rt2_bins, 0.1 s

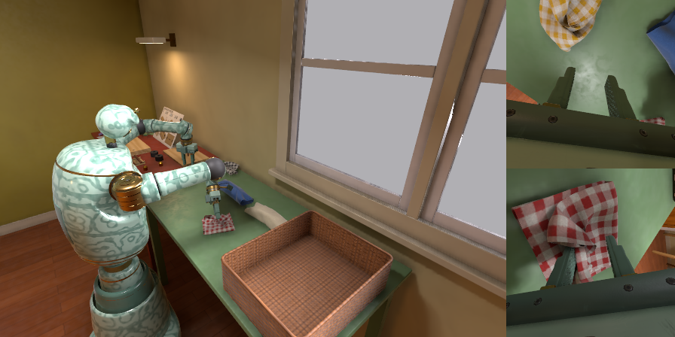R 447 -170 38, -23 -61 -76, -28 -71 65, 42. L 495 222 175, 0 1 -100, 58 -81 -1, 42. Base. Camera -78 -1149 819, 55 72 -43, 80 -61 0

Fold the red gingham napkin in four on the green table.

0 130 134 129 128 126 128 157 128 128 128 128 128 128 157 128 128 128
